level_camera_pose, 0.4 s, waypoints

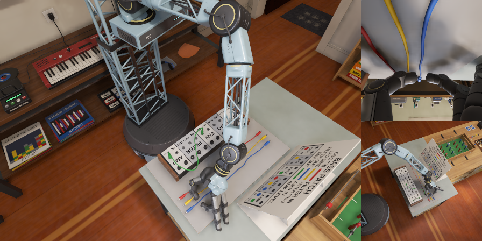R 20 967 258, -47 77 -44, 65 -3 -76, 19, tips 0 -22 158, 30 125 157, 0 20 160, -30 125 157. Base. Camera 1787, -5 82 57, 100 6 0
R505742314453577456565497424019t500500500i500500500m500500500r500500500 B500500500

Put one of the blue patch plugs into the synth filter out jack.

R497743308453577456565497424019
